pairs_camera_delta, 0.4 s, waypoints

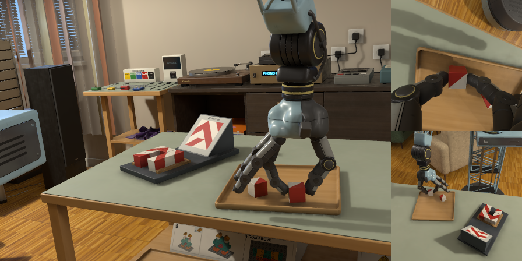R 204 108 857, 5 97 25, -99 2 14, 27, tips 0 -25 176, 30 116 164, 0 25 178, -30 117 164. Camera 380, -9 -97 -25

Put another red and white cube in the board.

position x=-44 y=-53 z=+21 rotation rx=-0.6 ry=-5.7 rz=-1.1 grip=-15 thumb thumb_x=+0 thumb_y=+7 thumb_z=-2 index index_x=+0 index_y=-13 index_z=+9 middle middle_x=+0 middle_y=-10 middle_z=-3 ring ring_x=+0 ring_y=-10 ring_z=+7
